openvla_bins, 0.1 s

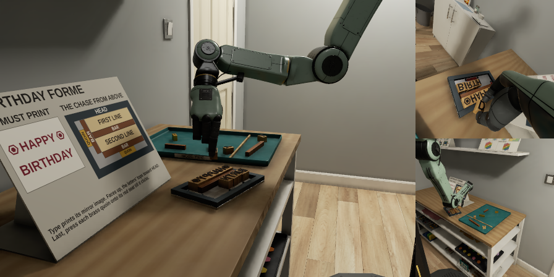R 11 25 1005, 0 95 31, -3 31 -95, 13, tips 20 34 148, 20 78 150, 8 54 76, -14 52 68. Base. Camera 349, 0 -97 -24

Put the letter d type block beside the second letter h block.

130 131 116 130 105 123 0 128 128 128 128 128 128 128 128 128 128 128 128 128 128 128
